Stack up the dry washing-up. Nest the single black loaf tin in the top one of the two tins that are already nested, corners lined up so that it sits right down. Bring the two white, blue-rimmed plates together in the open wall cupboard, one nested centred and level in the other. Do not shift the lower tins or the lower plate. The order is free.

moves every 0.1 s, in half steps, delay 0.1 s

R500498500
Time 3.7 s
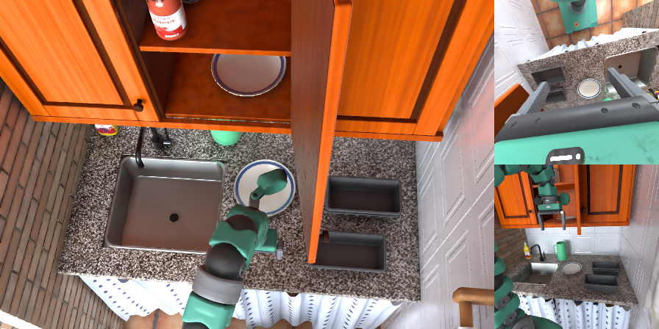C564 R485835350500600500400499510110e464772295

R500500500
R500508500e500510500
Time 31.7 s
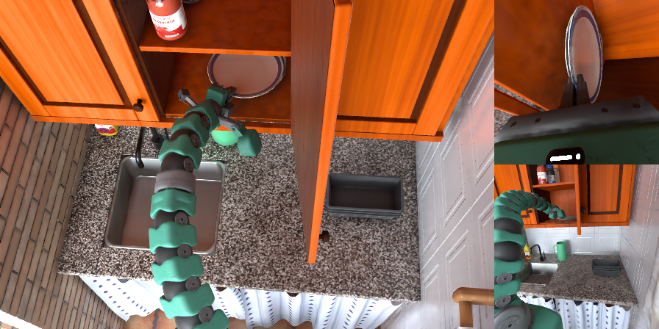C564 R472832468538551577525414545004e440795357

hold
R499492497
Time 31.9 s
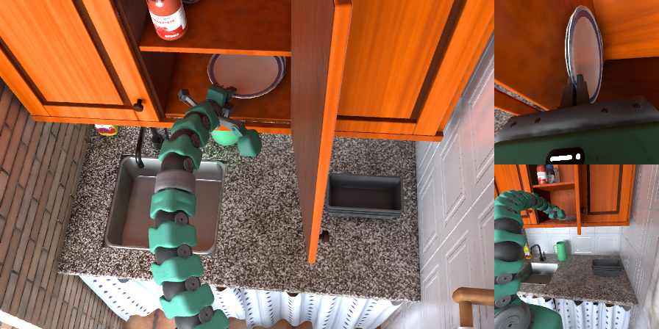C564 R472832468538551577525414545004e440795357

hold
hold
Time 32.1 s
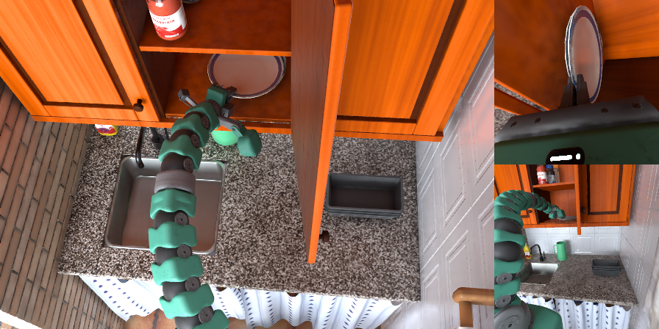C564 R472832468538551577525414545004e440795357

R499496497500500500512
hold
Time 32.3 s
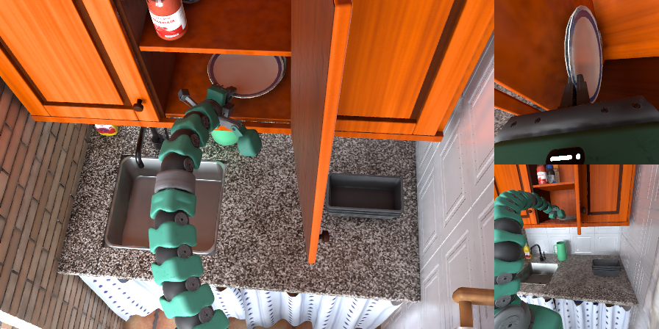C564 R472832468537551577525414545004e440795357

hold
hold
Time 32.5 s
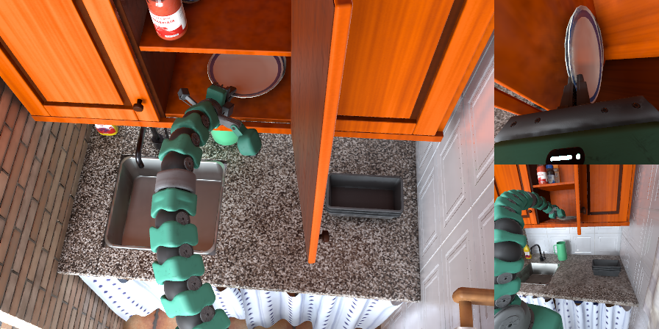C564 R472831468537552577525415545015e441795357

hold
hold
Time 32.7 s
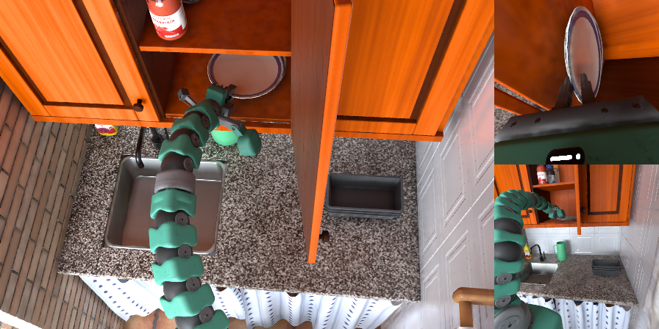C564 R472831468537551577525414545016e441795357

R497494491
R490484479
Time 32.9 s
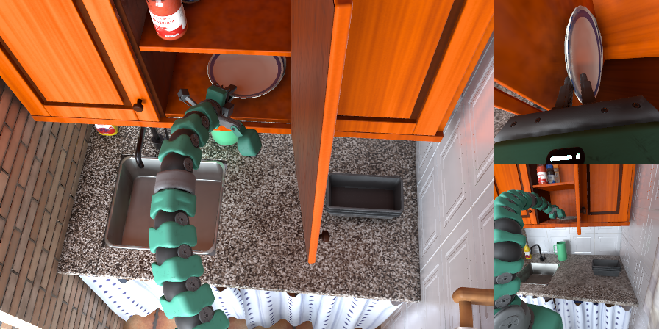C564 R472832468537551577525414545016e441795357

R486476471
R486476471
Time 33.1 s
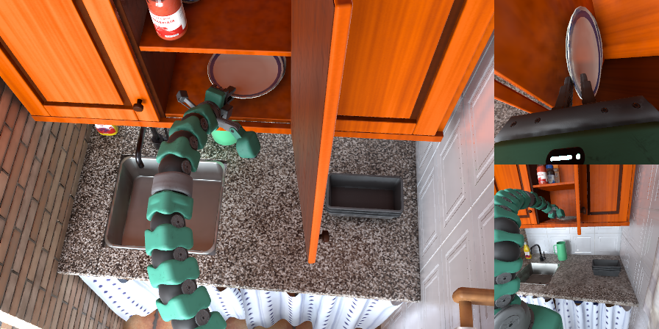C564 R471831466538551577525414545016e439793355

R490486479
hold
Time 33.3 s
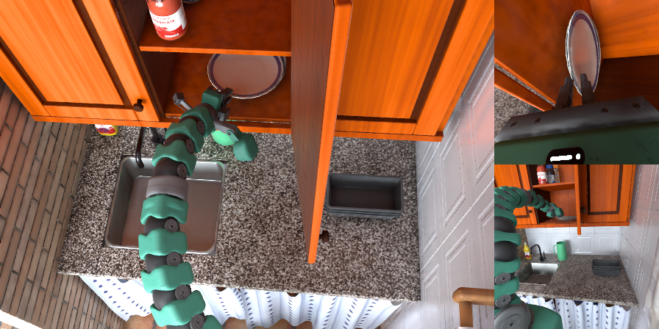C564 R470828463537551578525414544016e436791352

hold
hold
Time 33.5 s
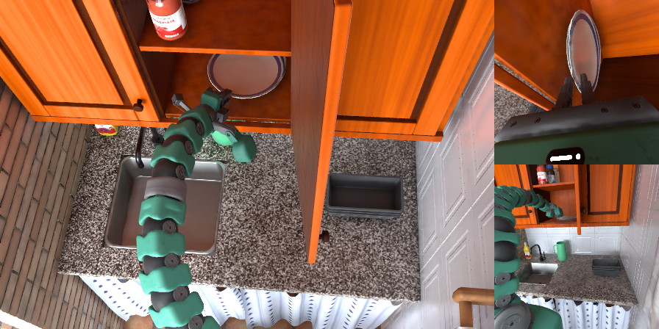C564 R469827462537551577525414545016e435791351

hold
R499496497500500500484
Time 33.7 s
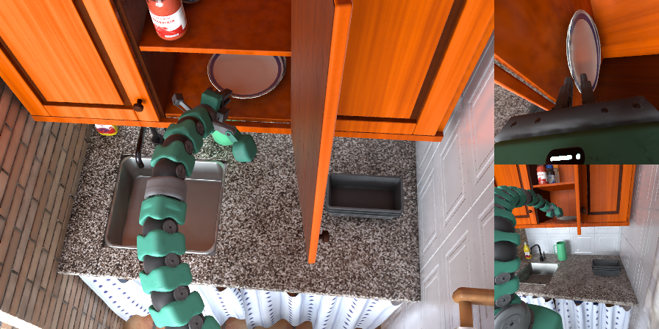C564 R469827462538551577525414545016e435791351

hold
hold
